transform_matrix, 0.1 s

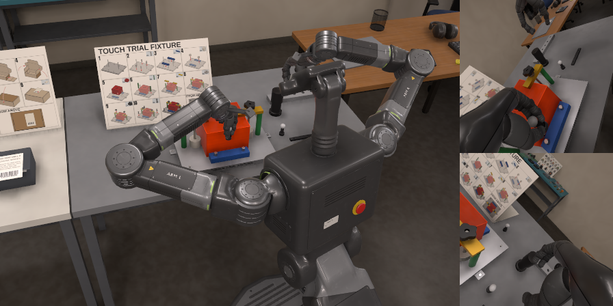R 458 -248 213, 0 0 -100, 100 -2 0, 54, tips 15 13 124, 24 82 125, 6 82 126, -10 40 66, -22 39 59. L 399 60 154, 2 -2 -100, -64 77 -3, 3, tips 15 -35 124, 23 -54 125, 6 -53 125, -10 -43 56, -22 -41 51. Base. Camera -542 699 1084, 61 -42 -67, -54 -84 4
right matrix: 0.017 1.000 0.000 0.458 1.000 -0.017 0.002 -0.248 0.002 0.000 -1.000 0.213; gripper: 0.054; thumb: 0.015 0.013 0.124; index: 0.024 0.082 0.125; middle: 0.006 0.082 0.126; ring: -0.010 0.040 0.066; little: -0.022 0.039 0.059
left matrix: -0.769 -0.638 0.019 0.399 -0.639 0.769 -0.021 0.060 -0.001 -0.028 -1.000 0.154; gripper: 0.003; thumb: 0.015 -0.035 0.124; index: 0.023 -0.054 0.125; middle: 0.006 -0.053 0.125; ring: -0.010 -0.043 0.056; little: -0.022 -0.041 0.051
base: 0.000 0.000 0.000

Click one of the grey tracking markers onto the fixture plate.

right matrix: 0.017 1.000 0.000 0.458 1.000 -0.017 0.002 -0.248 0.002 -0.001 -1.000 0.213; thumb: 0.014 0.012 0.124; little: -0.021 0.039 0.059
left matrix: -0.747 -0.665 0.019 0.420 -0.665 0.746 -0.020 0.119 -0.001 -0.027 -1.000 0.148; gripper: 0.000; thumb: 0.014 -0.043 0.121; index: 0.023 -0.051 0.124; middle: 0.005 -0.048 0.122; ring: -0.010 -0.044 0.056; little: -0.021 -0.041 0.051
